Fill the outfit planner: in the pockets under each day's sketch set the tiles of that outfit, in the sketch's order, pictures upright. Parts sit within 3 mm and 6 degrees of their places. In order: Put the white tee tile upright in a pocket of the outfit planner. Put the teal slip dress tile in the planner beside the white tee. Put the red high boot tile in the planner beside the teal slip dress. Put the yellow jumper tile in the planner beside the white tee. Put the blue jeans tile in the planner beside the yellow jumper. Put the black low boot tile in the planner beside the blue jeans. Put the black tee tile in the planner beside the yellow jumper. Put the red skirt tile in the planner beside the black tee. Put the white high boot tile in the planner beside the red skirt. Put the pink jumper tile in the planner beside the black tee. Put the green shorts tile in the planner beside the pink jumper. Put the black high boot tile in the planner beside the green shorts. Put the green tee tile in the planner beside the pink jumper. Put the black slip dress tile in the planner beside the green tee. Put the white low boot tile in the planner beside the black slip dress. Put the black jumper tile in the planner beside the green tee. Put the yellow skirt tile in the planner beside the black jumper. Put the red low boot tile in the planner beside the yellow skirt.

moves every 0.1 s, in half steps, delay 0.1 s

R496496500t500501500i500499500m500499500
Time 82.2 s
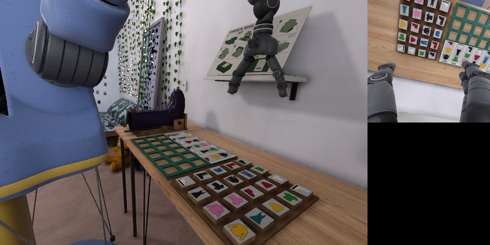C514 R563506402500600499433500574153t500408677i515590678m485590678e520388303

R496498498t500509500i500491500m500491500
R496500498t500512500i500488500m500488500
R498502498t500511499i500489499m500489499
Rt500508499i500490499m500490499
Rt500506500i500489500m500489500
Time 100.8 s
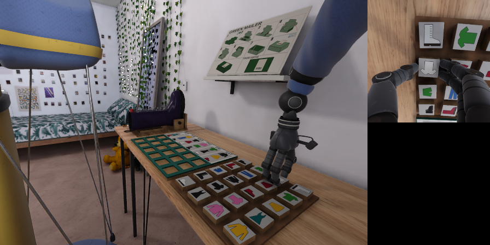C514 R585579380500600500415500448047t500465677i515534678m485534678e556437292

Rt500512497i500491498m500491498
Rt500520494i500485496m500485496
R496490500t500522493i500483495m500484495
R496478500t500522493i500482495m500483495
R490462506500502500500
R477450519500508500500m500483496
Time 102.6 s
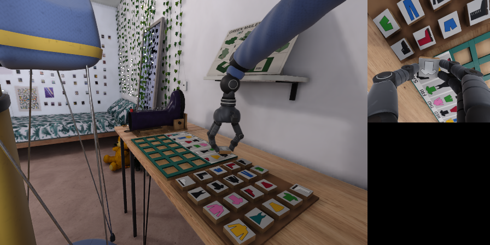C514 R541568423500600500400500500044t500466676i515533678m485533678e565448327

R419496574500528500500e519488605
R419498572500528502500e511494606
R419496574500526502500e507490610
R419496572500526500500e503492610
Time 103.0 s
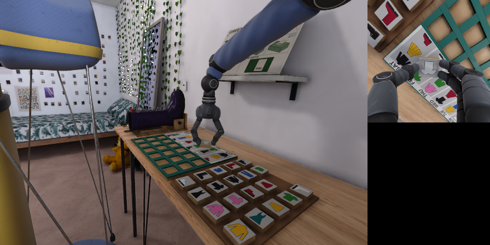C514 R524568439500600500402500521044t500466676i515533678m485533678e568446352

R419496574500528500500e500484618
R419498572500528502500e489496615
R421496574500528502500e483494615
R419496574500528500500e479490617
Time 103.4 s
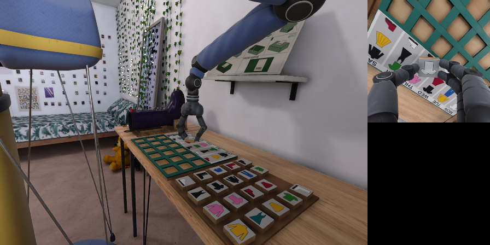C514 R507568455500600499409500541044t500466676i515533678m485533678e566444379

R421496574500526500500e471502609
R419498574500526500500e467498610
R419498572502528500500e463488610
R419496574502528500500e459500600
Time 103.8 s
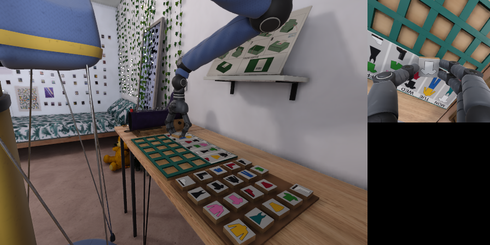C514 R490568472500600500419500559044t500466676i515533678m485533678e559442405

R421498570500528502500e456510588
R429502563500528502500e454490592
R441508555500526500500e458492578
R454516542502526500500e464514550
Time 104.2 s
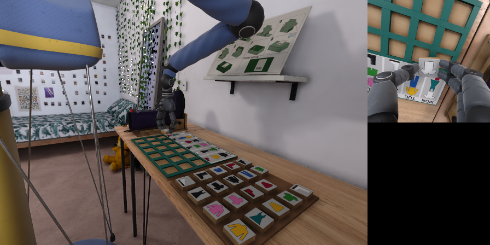C514 R474568487500600499434500575044t500466676i515533678m485533678e549442425

R469522525502524500500
R486522509502516500500
R498516500500510500500
hold
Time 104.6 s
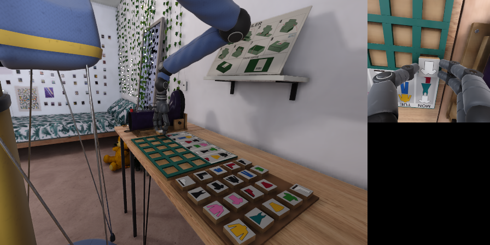C514 R469573491500600500446500584044t500466676i515533678m485533678e545446428

hold
hold
R496502500502500500500
R496506498
